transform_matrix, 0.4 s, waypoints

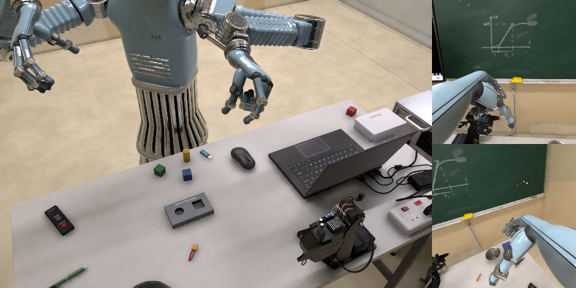R 511 13 518, -18 71 -68, 98 17 -7, 108, tips 16 23 126, 25 155 127, 7 155 127, -11 156 122, -28 156 103. L 457 428 446, 64 -19 -74, -51 -83 -22, 33, tips 16 -44 128, 16 -118 127, 7 -69 82, -9 -63 72, -21 -61 63. Camera 1076 596 940, -69 -25 -68, -34 94 0
right matrix: -0.066 0.982 -0.176 0.511 0.681 0.173 0.712 0.013 0.729 -0.073 -0.680 0.518; gripper: 0.108; thumb: 0.016 0.023 0.126; index: 0.025 0.155 0.127; middle: 0.007 0.155 0.127; ring: -0.011 0.156 0.122; little: -0.028 0.156 0.103
left matrix: 0.573 -0.509 0.642 0.457 -0.520 -0.832 -0.195 0.428 0.633 -0.223 -0.741 0.446; gripper: 0.033; thumb: 0.016 -0.044 0.128; index: 0.016 -0.118 0.127; middle: 0.007 -0.069 0.082; ring: -0.009 -0.063 0.072; little: -0.021 -0.061 0.063

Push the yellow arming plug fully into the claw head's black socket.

right matrix: -0.066 0.982 -0.175 0.511 0.681 0.173 0.712 0.013 0.730 -0.073 -0.680 0.518
left matrix: 0.507 -0.733 0.454 0.483 -0.644 -0.672 -0.366 0.427 0.573 -0.106 -0.813 0.352; gripper: 0.010; thumb: 0.016 -0.064 0.127; index: 0.016 -0.109 0.127; ring: -0.009 -0.063 0.071; little: -0.020 -0.061 0.063
